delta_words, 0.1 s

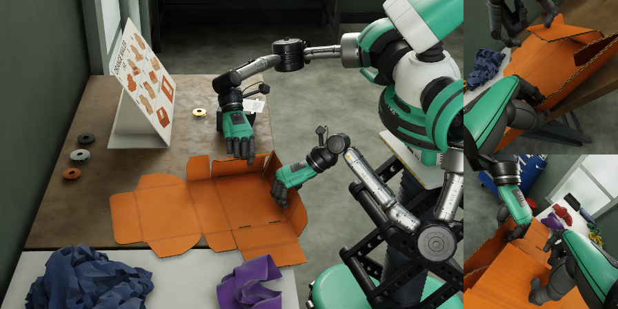R 43 904 1318, 6 98 -19, 26 -20 -95, 35, tips 15 12 110, 15 80 111, 6 44 75, -10 40 66, -21 39 60. L 145 986 1259, -12 99 0, 99 12 10, 0, tips 19 -39 123, 23 -52 124, 4 -51 123, -12 -48 120, -27 -51 109. Base. Camera 1011, 0 56 83, 100 -1 0

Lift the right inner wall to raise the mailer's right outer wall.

R left 7 up 4 away 16 tipnear 1 close 3t500504498i500500500m500500500r500500500l499500500 L left 1 down 9 near 1 tipright 1t500474488i497514494m500504498r500501500l500500500 B500500500
